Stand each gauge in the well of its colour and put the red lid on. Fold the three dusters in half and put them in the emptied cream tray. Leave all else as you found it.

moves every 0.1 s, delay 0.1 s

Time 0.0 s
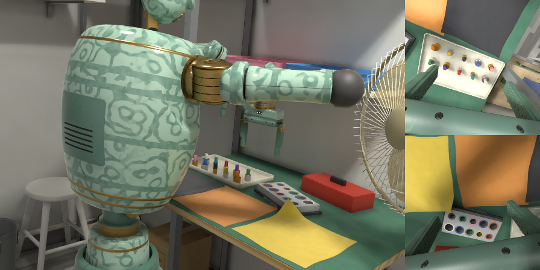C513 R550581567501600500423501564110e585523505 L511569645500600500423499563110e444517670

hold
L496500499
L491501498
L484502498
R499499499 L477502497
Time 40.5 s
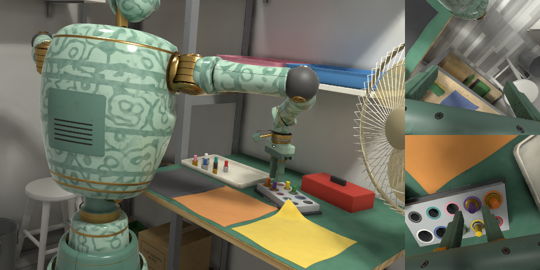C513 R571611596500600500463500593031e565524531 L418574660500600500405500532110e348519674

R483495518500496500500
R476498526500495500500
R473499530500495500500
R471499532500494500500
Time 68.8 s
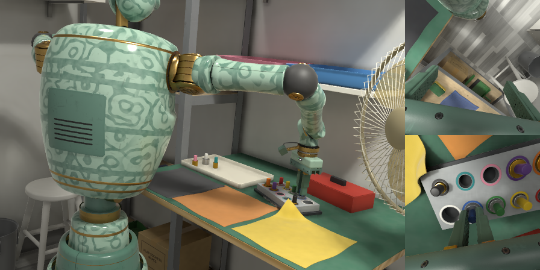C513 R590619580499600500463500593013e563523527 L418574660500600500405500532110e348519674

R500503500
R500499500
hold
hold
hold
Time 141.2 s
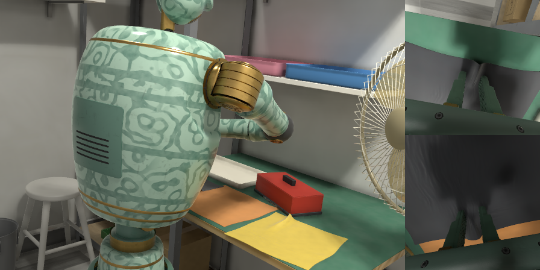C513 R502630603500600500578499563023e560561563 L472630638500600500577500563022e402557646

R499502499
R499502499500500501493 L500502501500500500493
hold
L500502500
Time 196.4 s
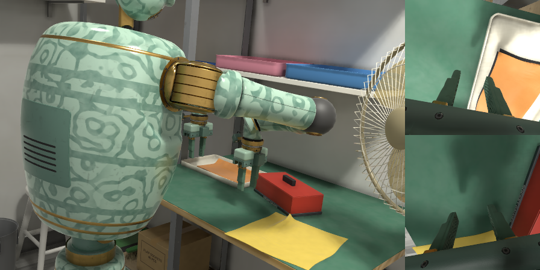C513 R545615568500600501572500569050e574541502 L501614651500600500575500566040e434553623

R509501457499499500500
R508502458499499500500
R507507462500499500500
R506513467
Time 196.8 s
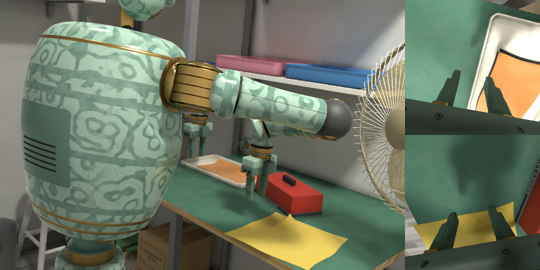C513 R550616550500600500571500570050e576539485 L501614650500600500575500566040e435553623

R505520475
R504524484
R502522491
R501516494
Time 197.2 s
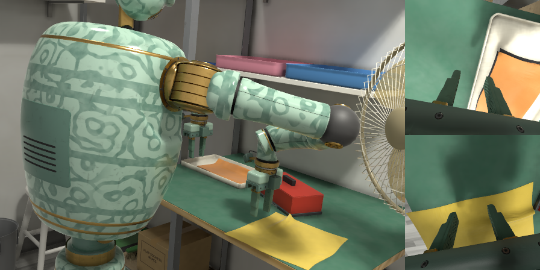C513 R552625541500600500571500571050e575542478 L501614650500600500575500566040e434553623

R500508497
hold
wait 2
R500500500
hold
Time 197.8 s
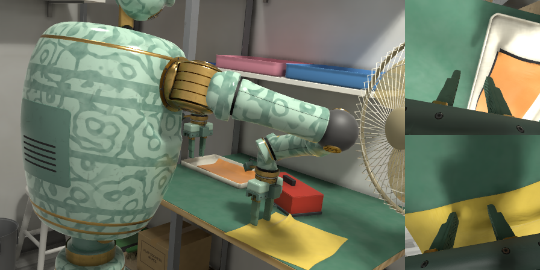C513 R552628540500600500571500571050e575543478 L501614651500600500575500566040e434553623

R500501500
hold
R500501499
hold
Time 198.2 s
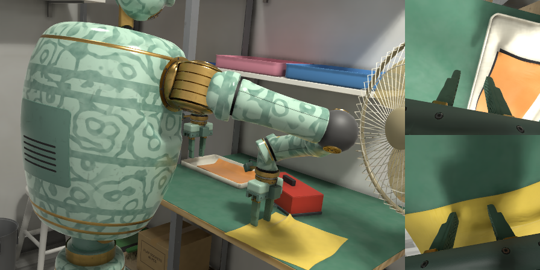C513 R552628540500600500571500571050e575544478 L501614651500600500575500566040e434553623

R500501500
R499501500
R498501500
R497501501500501500500
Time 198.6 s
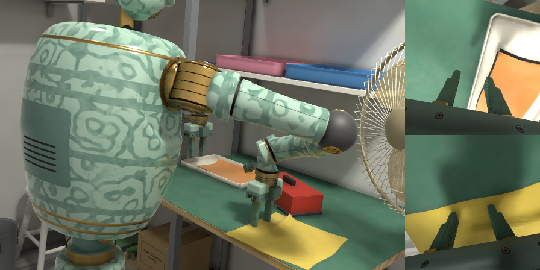C513 R552629540500600500571500571050e575544478 L501614651500600500575500566040e434553623

R495501503500502500500
R493501504500504500500
R490501505500505500500
R489501506500505500500
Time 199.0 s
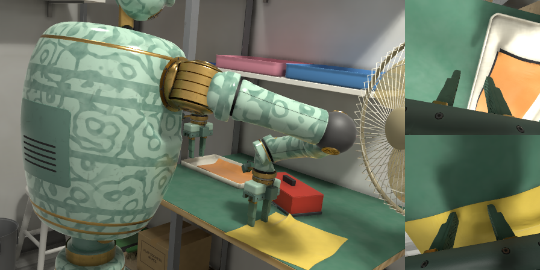C513 R549629541500600500574500567050e575545481 L501614650500600500575500566040e435553623

R488501507500505500500
R488501508500504500500
R488501510
R488501511
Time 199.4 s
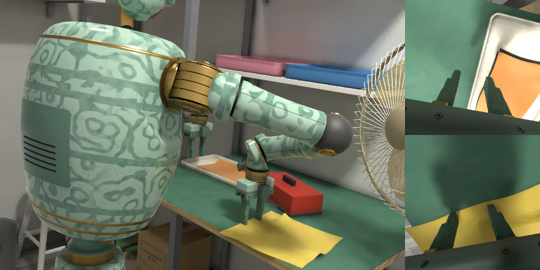C513 R545629544501600500578500563050e574547485 L502614650500600500575500566040e435553623

R488500512500500501500
R489500512
R490501512
R489501512
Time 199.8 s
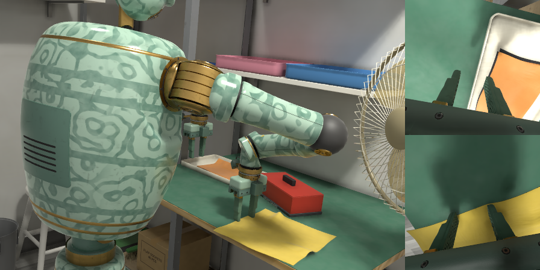C513 R541629549500600500578500562050e574549491 L501614650500600500575500566040e435553623

R489500513
R489500513
R490501512
R491501510
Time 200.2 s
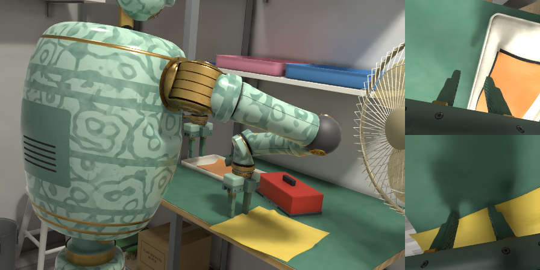C513 R536630554500600500578500562050e572550497 L501614651500600500575500566040e434553623

R492500508
R494501506
R497501504
hold
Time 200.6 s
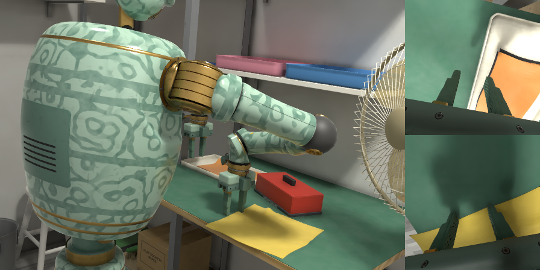C513 R534630557500600500578500562050e571551500 L501614650500600500575500566040e435553623

hold
hold
R499489500
R499479500
R500474500
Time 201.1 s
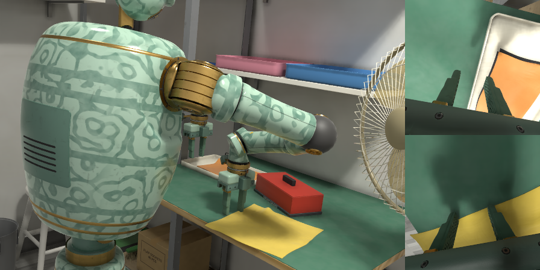C513 R534627557500600500578500562050e572549500 L501614651500600500575500566040e434553624

R500475499
R500484499
hold
hold
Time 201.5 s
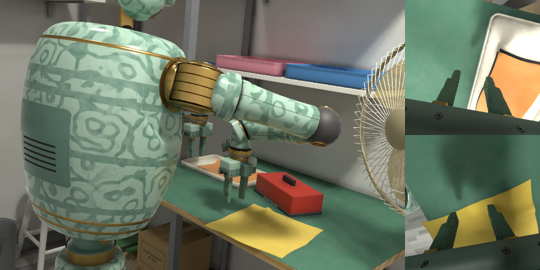C513 R534619557500600500578500562050e573545499 L501614651500600500575500566040e434553624

hold
B500499495
B499495481
B498490464
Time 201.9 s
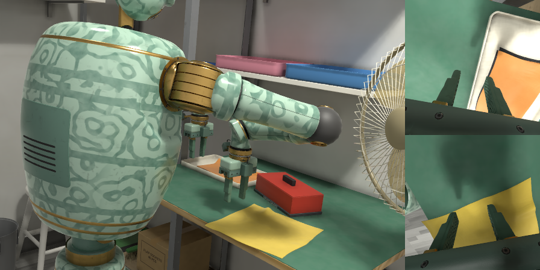C513 R535619555500600500580500561050e574545496 L505614649500600499576500565040e438553623

B498487453
B498487453
B499490463
B500495482
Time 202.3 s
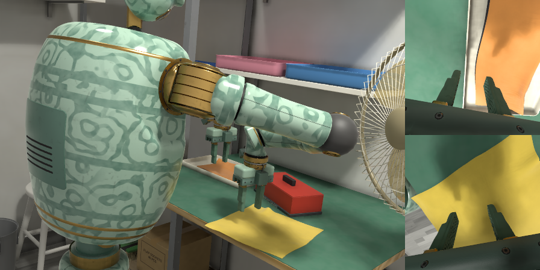C513 R545619537500600500587500550050e575545475 L527614634499600500584501554040e457553618

hold
hold
hold
hold
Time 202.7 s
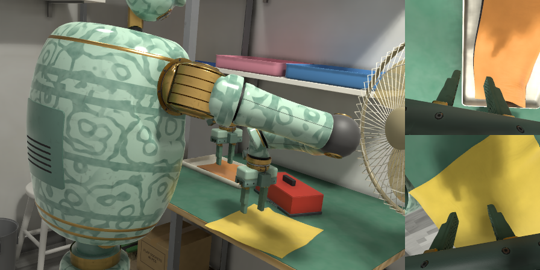C513 R545619537500600500587500549050e575545474 L528614634500600500584500554040e458553618

hold
hold
R502499499500499500500 L499498494500499500510
R504499497 L499497486
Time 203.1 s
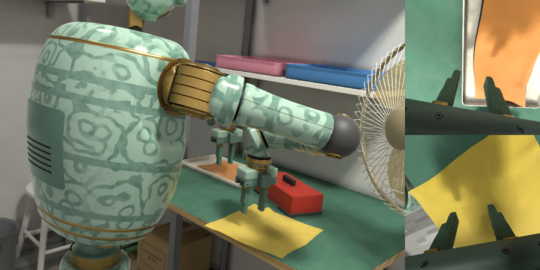C513 R545619537500600500587500550050e575545473 L528613633500600500584500554040e457553618

R507498494500498500500 L499495478500498500500
R509497493500497500500 L499494471500497500500
R512497492500496500500 L499493464500496500500
R513497491500495500500 L499492460500495500500
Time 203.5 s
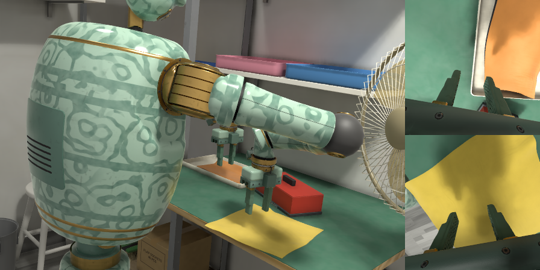C513 R549618534500600500585500553050e576544470 L528611622500600500582500558050e456554619

R514497490500495500500 L500493458499495500500
R514497490500496500500 L500495457499496500500
R514497490500496499500 L501497457499496500500
R515496491500495499500 L502498457499496501500
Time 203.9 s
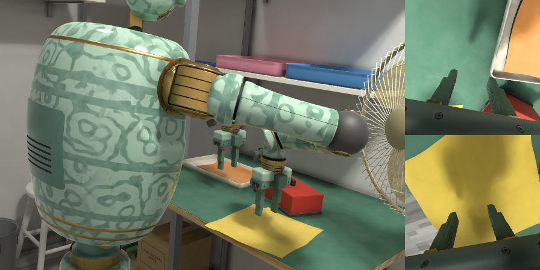C513 R556617530500600500581500559050e576541464 L529609604501600500577499563050e458554617

R514496491500495500500 L503500458500497501500
R514497490500496500500 L503502458500497500500
R514497490500496500500 L503503458499497500500
R514497491500495500500 L503503458499496500500
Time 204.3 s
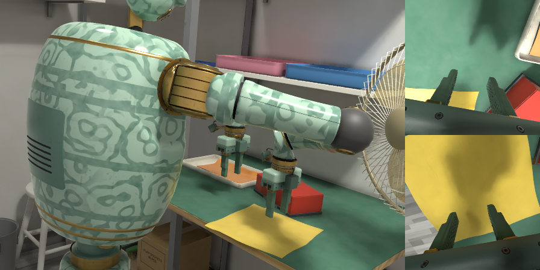C513 R562615526500600500576500564050e576539459 L532610586500600500574500567050e464554612

R514497491500495500500 L504503458500496500500
R514497491500496499500 L504503458500497500500
R514497490500496499500 L504504458499497500500
R513497490500495500500 L503504459499497500500
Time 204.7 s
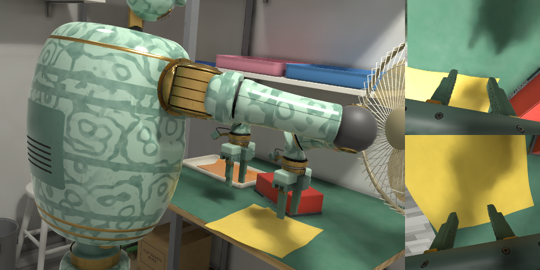C513 R568614523500600500572500569050e575537455 L534612568500600500570500571050e471555604

R512497492500496500500 L503503462500497500500
R511497493500497500500 L503502467500497500500
R508497495500497500500 L502501475
R505498496 L501501483500499500500
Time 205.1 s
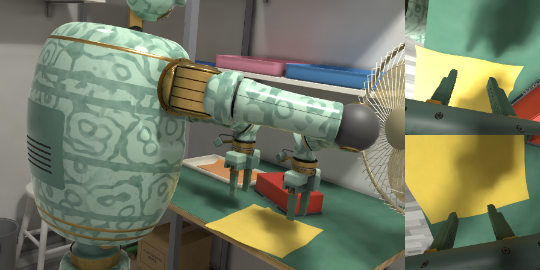C513 R573613520500600500568500573050e575536451 L536613554500600500568500574050e477555596

R503499498 L500500491
L500500497
hold
hold
R499504500 L500504500
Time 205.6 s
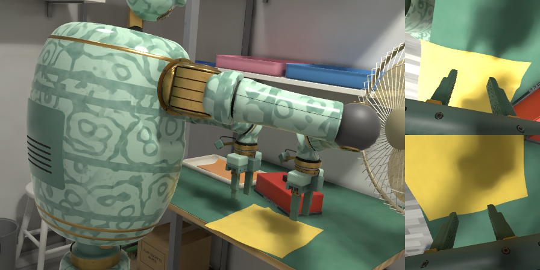C513 R574613519500600500568500574050e574536451 L537613552500600500567500574050e478555595

R499510500 L500510500
R500516501 L501516501
R501520501501499500500 L502520501
R500522501 L501522500499500499500
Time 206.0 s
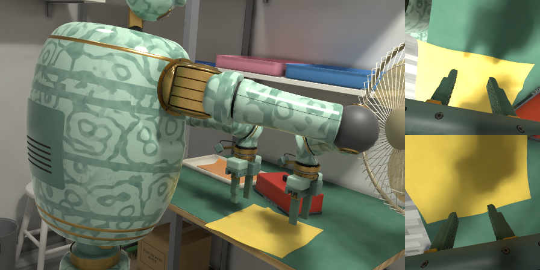C513 R574618519500600500567500574050e574538452 L537618552500600500567500574050e477559593

R500521500 L501521501
R500517501 L501518501
R501513500 L501513500
R500506500
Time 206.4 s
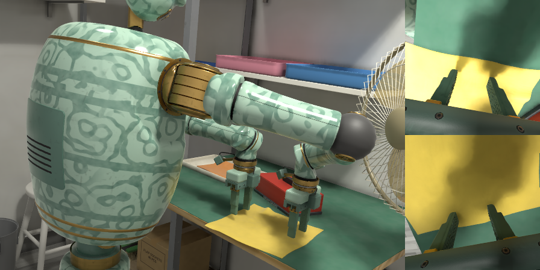C513 R574627520500600500567500574050e574542454 L537627552500600499567500574050e476563591

L500501500
hold
hold
R500500500
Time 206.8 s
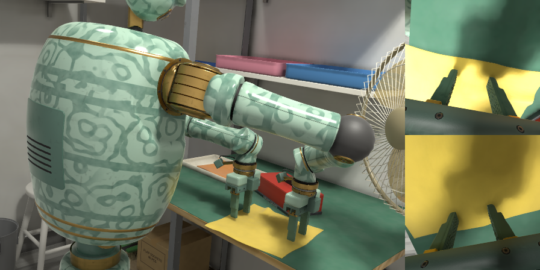C513 R574628520500600500567500574050e574542454 L538628552501600499567500574050e476564591

R500501500 L499501500
R500502500 L499502500
R500502500 L500503500
R499502500 L500502500
